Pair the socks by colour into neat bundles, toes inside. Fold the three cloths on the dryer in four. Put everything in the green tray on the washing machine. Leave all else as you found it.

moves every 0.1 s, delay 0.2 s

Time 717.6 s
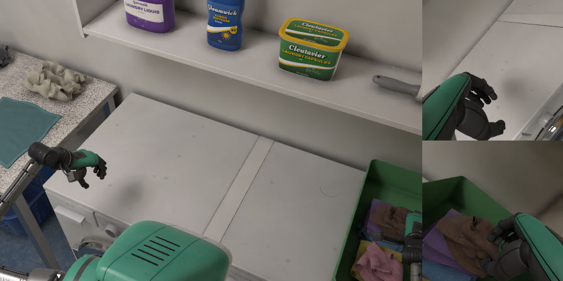C547 R651787424519591538540458581030t515524624i521568626m504569625r488569622l472571609e603755307 L412770456500600500430500428038t515480625i521427625m504427625r487427622l473425610e355749372

R501499502t500502500i500498500m500499500r500498500l500498500
R501499502t501507498i500496499m500498499r500496500l500496500
Rt500501500i500499500m500499500r500499500l500499500
Ri500501500m500499500r500502500l500502500
Ri500502500
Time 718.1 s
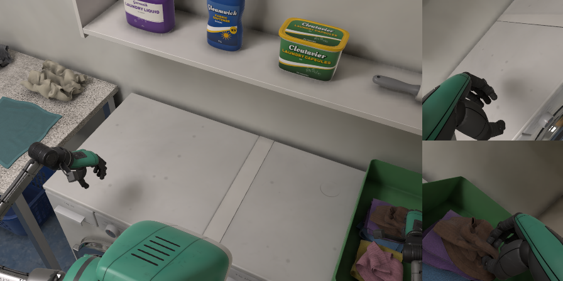C547 R651787426519591538540458581020t516530623i521564625m504566625r488563622l472565609e604755308 L412770456500600500430500428038t515480625i521427625m504427625r487427622l473425610e355749372

Ri500502500
Ri500501500
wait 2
Rt500501500i500499500r500497500l500497500
R501500501t500505499i500498500m500499500r500495500l500495500
R501501502t500502500i500499500m500498500r500498500l500498500
R501501503t500502500m500499500r500497500l501498500
Rt500508498i500496499m500498499l500498500
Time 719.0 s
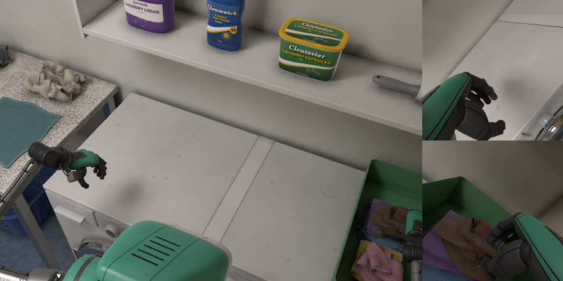C547 R651787426519591538540458581021t515529624i521565625m504566625r488563622l472565609e604755308 L412770456500600500430500428038t515480625i521427625m504427625r487427622l473425610e355749372

R501500501t500501500i499500500m501500500r500499500l500499500
Rt500505499i500497500m500498500r500498500l500498500
Rt500497501i500500501m500499501r500502500l500502500
Rt500502500i500499500r500499500l500499500
Rt500497501r500503500l500503500
hold
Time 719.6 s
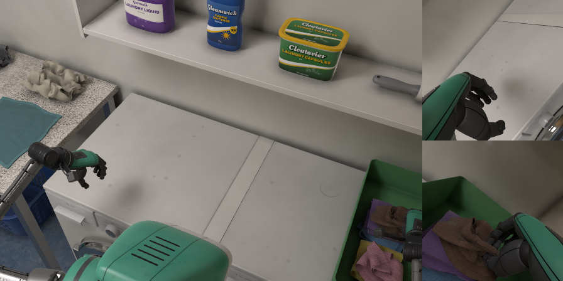C547 R652787427519591538540458581015t515533624i521563625m504563626r488561622l472563609e604754309 L412770456500600500430500428038t515480625i521427625m504427625r487427622l473425610e355749372

Rt500497501
Rt500499500
hold
Ri501500501
R498499498
R497499495
R495498492e496505491
R494497489e495505488
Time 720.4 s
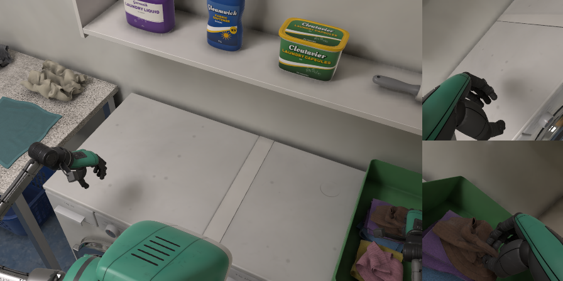C547 R652787426519591538540458581017t515531624i521563626m504563626r488563622l472566609e604755309 L412770456500600500430500428038t515480625i521427625m504427625r487427622l473425610e355749372

R494494488i500500499e495505487
R494489488e495502489
R494486490498500501500e498502494
R495482493497500502500i499500500
R496482496496500502500
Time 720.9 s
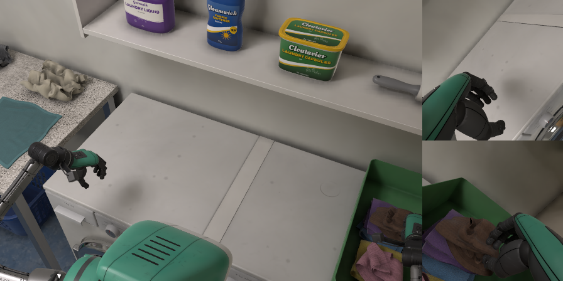C547 R649785421519591538540458581017t515530624i522563625m504563626r488563622l472566609e602757303 L412769456500600500430500428038t515480625i521427625m504427625r487427622l473425610e355750372

R497482496495500503500
R496482495494501503500
R496481494494501503500
R495482495493502504500
R495483495492502504500
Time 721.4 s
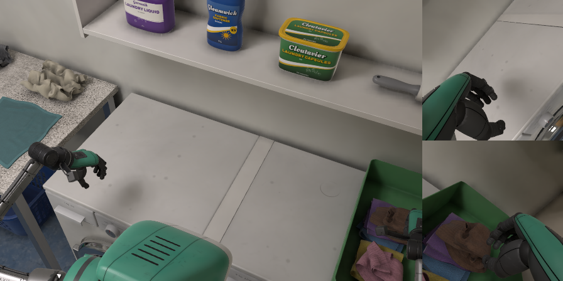C547 R646776418515594530543467584017t515530624i521563625m504563626r488563622l472566609e603756305 L412770456500600500430500428038t515480625i521427625m504427625r487427622l473425610e355750372

R494483495492503504500
R494482495492503504500
R495482495492503505500
R495483496492503505500
R495483496492503505500
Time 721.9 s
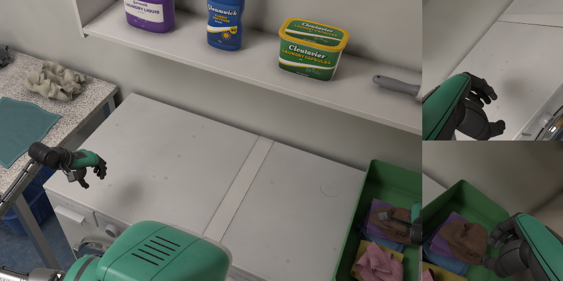C547 R644767415510598516548481586017t515530624i521563625m504563626r488563622l472566609e604753310 L412770456500600500430500428038t515480625i521427625m504427625r487427622l473425610e355750372

R495483496493503504500
R494483495493503504500
R494483495493503505500
R494483496492503505500
R495483496492504505500
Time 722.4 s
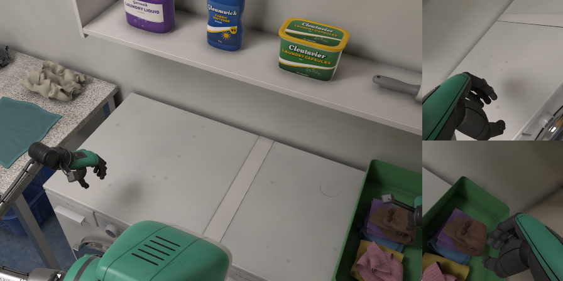C547 R641759412503600505553494585017t515530624i521563625m504563626r488563622l472566609e606750316 L412770456500600500430500428038t515480625i521427625m504427625r487427622l473425610e355750372

R495483496492504505500
R495484496493504505500e499487517
R495485496493503505500e499487515
R495487496494503504500e499489513
R496491497496502503500e499492509
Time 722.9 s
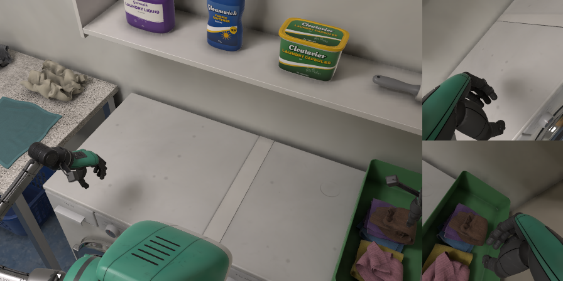C547 R638751410494599492558511580017t515530624i521563625m504563626r488563622l472566609e606745325 L412770456500600500430500428038t515480625i521427625m504427625r487427622l473425610e355750372

R498494499497502502500
R499496499
hold
hold
hold
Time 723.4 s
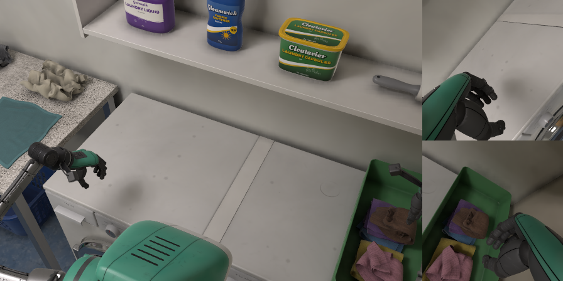C547 R636747408488598485561519577017t515530624i521563625m504563626r488563622l472566609e606741329 L412770456500600500430500428038t515480625i521427625m504427625r487427622l473425610e355749372

R496500500500499500500t500497500i500504500m500503500r500504500l500504500 Lt500503500i500497500m500497500r500496500l500497500
R491500498501498500500t500491500i500509500m500509500r500509500l500509500 Lt500508500i500492500m500492500r500491500l500492500
R484499497502496499500t500486500i500514500m500514500r500510500l500513500 L500499500t500513500i500487500m500487500r500487500l500487499
R479499495502495498500t500483500i500516500m500516500r500512500l500516500 L500498499t500517500i500484500m500484500r500485500l500485498
R473499495502494498500t500482500i500517500m500517500r500514500l501514500 Lt500518500i500483500m500483500r500483499l500485496
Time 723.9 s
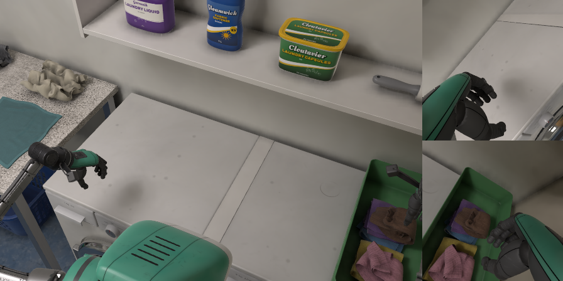C547 R634747408489598486559518578029t515525624i521569625m504569626r488570622l472572609e606741329 L412770456500600500430500428048t515485625i521421625m504421626r487421622l473419610e355749372

R471500495502494499500t500482500i500517500m500517500r500516500l501513498 L499498499t500518499i500483500m500483500r500482499l499487494
R469500495503493499500t500482500i500517500m500517500r500520500l501512496 L499498499t500513498i500487499m500486500r500489500l499490495
R468500495503493499500t500483499i500514500m500517500r500520499l499515493 L499497499r500493500
R469500495502493499500t500489498m500512499r500512499 L500497499r500496500
R469500496502493499500i500506498r500508499 L500497499
